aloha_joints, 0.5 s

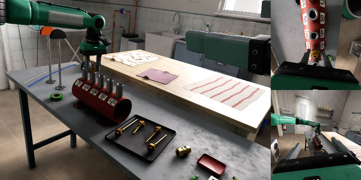R joints 37 25 -14 128 -88 65 -36, 477 -55 1282, 15 99 -7, 94 -12 33, 110. L joints 79 61 -83 58 87 -85 -95, 644 636 990, -1 1 -100, -100 2 1, 40. Torso joints 712. Camera 247 -172 1291, 58 71 -40, 80 -59 11
[1.374, 1.070, -1.444, 1.008, 1.511, -1.484, -1.661, 0.36, 0.643, 0.438, -0.241, 2.235, -1.529, 1.142, -0.627, 1.00, 0.712]

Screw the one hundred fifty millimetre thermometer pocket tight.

[1.349, 1.063, -1.400, 0.995, 1.497, -1.498, -0.483, 0.36, 0.645, 0.436, -0.244, 2.232, -1.530, 1.142, -0.629, 1.00, 0.713]
